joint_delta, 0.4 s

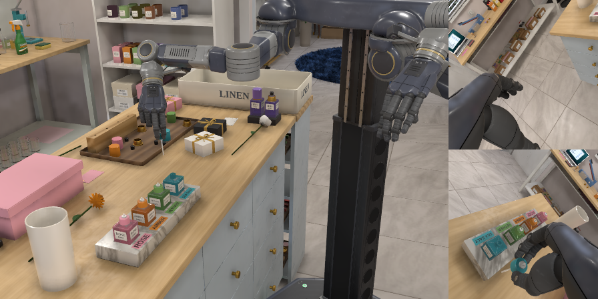R joints -23 89 90 88 -54 -106 -113, 519 -253 196, 1 1 -100, 61 80 2, 17, tips 15 30 125, 24 62 125, 6 62 126, -10 42 56, -22 41 51. L joints 93 79 -43 113 87 -102 13, 356 401 350, 0 0 -100, -100 0 0, 96, tips 15 12 123, 21 -106 124, 4 -106 125, -13 -107 122, -28 -104 102. Torso joints 689. Base. Camera 1259 903 737, -59 -70 -40, -75 66 -3

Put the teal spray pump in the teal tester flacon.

R414507540471497561518485t502518495i499492497m500490496r500500500l500500500 L499504502499502499503500 T498 B500500500
